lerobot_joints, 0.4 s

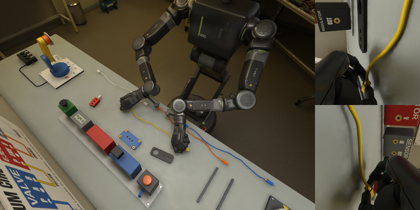R joints 60 21 -78 77 4 -95 38, 580 -225 15, -1 -75 -66, 100 0 -1, 2, tips 18 36 106, 18 60 107, 6 44 64, -10 41 57, -21 41 52. L joints 55 18 -69 76 -3 -94 32, 585 219 14, 1 76 -66, -100 2 1, 2, tips 19 -35 106, 18 -60 107, 6 -44 63, -10 -41 57, -22 -41 52. Torso joints 328. Base. Camera 881 284 796, -44 -36 -82, -63 78 -1
{"right_j1.pos": 59.6, "right_j2.pos": 20.9, "right_j3.pos": -77.5, "right_j4.pos": 77.0, "right_j5.pos": 4.4, "right_j6.pos": -94.7, "right_j7.pos": 37.9, "right_grip.pos": 2, "right_thumb_x.pos": 18.2, "right_thumb_y.pos": 35.5, "right_thumb_z.pos": 106.3, "right_index_x.pos": 18.3, "right_index_y.pos": 60.4, "right_index_z.pos": 107.3, "right_middle_x.pos": 6.3, "right_middle_y.pos": 43.6, "right_middle_z.pos": 63.6, "right_ring_x.pos": -9.5, "right_ring_y.pos": 41.1, "right_ring_z.pos": 57.4, "right_little_x.pos": -21.4, "right_little_y.pos": 40.6, "right_little_z.pos": 51.8, "left_j1.pos": 54.8, "left_j2.pos": 18.5, "left_j3.pos": -69.4, "left_j4.pos": 75.5, "left_j5.pos": -2.7, "left_j6.pos": -93.6, "left_j7.pos": 31.9, "left_grip.pos": 2, "left_thumb_x.pos": 18.9, "left_thumb_y.pos": -35.1, "left_thumb_z.pos": 106.4, "left_index_x.pos": 18.4, "left_index_y.pos": -60.0, "left_index_z.pos": 107.4, "left_middle_x.pos": 6.4, "left_middle_y.pos": -44.2, "left_middle_z.pos": 63.4, "left_ring_x.pos": -9.6, "left_ring_y.pos": -41.2, "left_ring_z.pos": 56.7, "left_little_x.pos": -21.8, "left_little_y.pos": -41.4, "left_little_z.pos": 51.7, "t1.pos": 328.4, "forward.pos": 0.0, "left.pos": 0.0, "turn_left.pos": 0.0}

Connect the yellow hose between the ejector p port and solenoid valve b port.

{"right_j1.pos": 63.4, "right_j2.pos": 31.9, "right_j3.pos": -79.3, "right_j4.pos": 95.7, "right_j5.pos": 8.6, "right_j6.pos": -85.8, "right_j7.pos": 28.3, "right_grip.pos": 0, "right_thumb_x.pos": 18.2, "right_thumb_y.pos": 43.5, "right_thumb_z.pos": 101.2, "right_index_x.pos": 19.6, "right_index_y.pos": 51.9, "right_index_z.pos": 103.4, "right_middle_x.pos": 6.2, "right_middle_y.pos": 44.6, "right_middle_z.pos": 62.4, "right_ring_x.pos": -10.6, "right_ring_y.pos": 42.1, "right_ring_z.pos": 55.2, "right_little_x.pos": -21.2, "right_little_y.pos": 41.1, "right_little_z.pos": 51.3, "left_j1.pos": 57.0, "left_j2.pos": 29.7, "left_j3.pos": -70.2, "left_j4.pos": 94.7, "left_j5.pos": 3.8, "left_j6.pos": -85.2, "left_j7.pos": 21.3, "left_grip.pos": 0, "left_thumb_x.pos": 18.4, "left_thumb_y.pos": -43.6, "left_thumb_z.pos": 100.9, "left_index_x.pos": 19.8, "left_index_y.pos": -51.3, "left_index_z.pos": 103.2, "left_middle_x.pos": 6.4, "left_middle_y.pos": -45.1, "left_middle_z.pos": 61.5, "left_ring_x.pos": -10.6, "left_ring_y.pos": -42.3, "left_ring_z.pos": 55.6, "left_little_x.pos": -21.6, "left_little_y.pos": -42.0, "left_little_z.pos": 50.7, "t1.pos": 328.5, "forward.pos": 0.1, "left.pos": 0.1, "turn_left.pos": 0.0}
